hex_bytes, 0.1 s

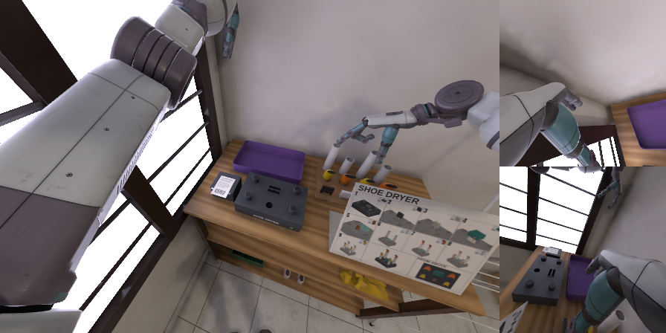R 400 394 467, -24 96 -10, -79 -14 60, 85, tips 21 -14 152, 22 129 153, 8 54 93. L -90 161 789, -21 94 -27, 9 -26 -96, 119, tips 21 14 152, 30 -130 154, 6 -130 154. Base. Camera 712, 0 72 69, 100 0 0

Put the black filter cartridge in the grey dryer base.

7F982180E8377F07AC485800800800800800800800800800800800800800800800000800800800800800800800800800800800800
